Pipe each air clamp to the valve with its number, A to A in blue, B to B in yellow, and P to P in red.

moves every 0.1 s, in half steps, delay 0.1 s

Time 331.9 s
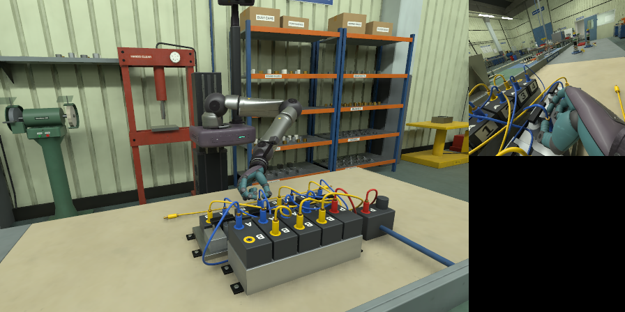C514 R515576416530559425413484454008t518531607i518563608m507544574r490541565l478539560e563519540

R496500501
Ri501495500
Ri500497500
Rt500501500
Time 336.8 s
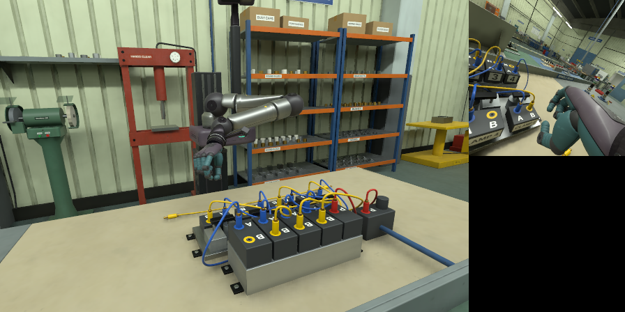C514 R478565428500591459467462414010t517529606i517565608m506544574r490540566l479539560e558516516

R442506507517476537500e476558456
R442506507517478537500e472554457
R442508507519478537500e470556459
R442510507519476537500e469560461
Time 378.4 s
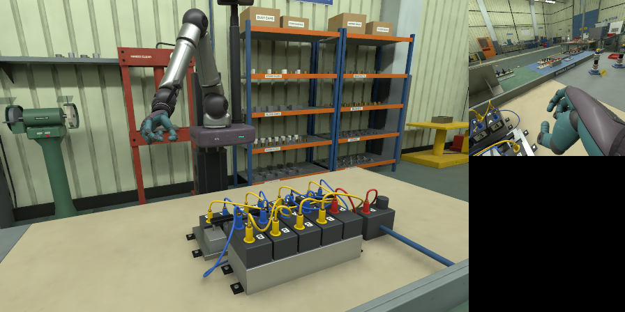C514 R450532422551570450442486420010t517529607i518565608m507544574r490540566l478539559e462431516

hold
hold
hold
hold
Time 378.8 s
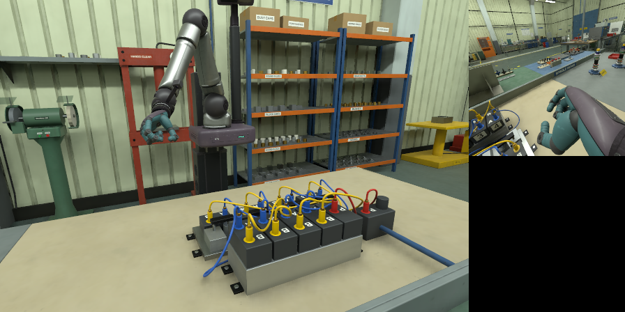C514 R450532422551570450442486420010t517529607i518565608m507544574r490540566l478539559e462431516

hold
hold
hold
hold
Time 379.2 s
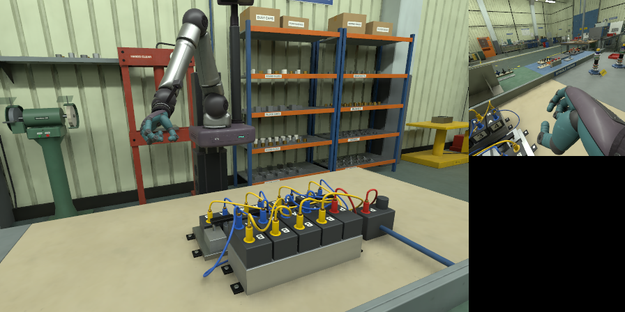C514 R450532422551570450442486420010t517529607i518565608m507544574r490540566l478539559e462431516

done
